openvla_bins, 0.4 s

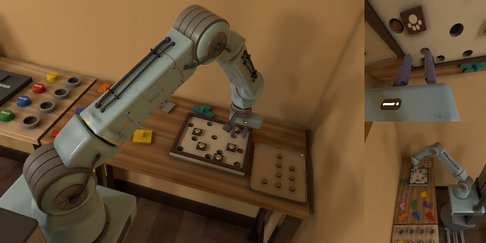R 181 34 1022, -8 75 66, -94 -28 20, 28. Base. Camera 726, 7 -76 -65

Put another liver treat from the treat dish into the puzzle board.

152 167 84 125 162 157 99 128 128 128
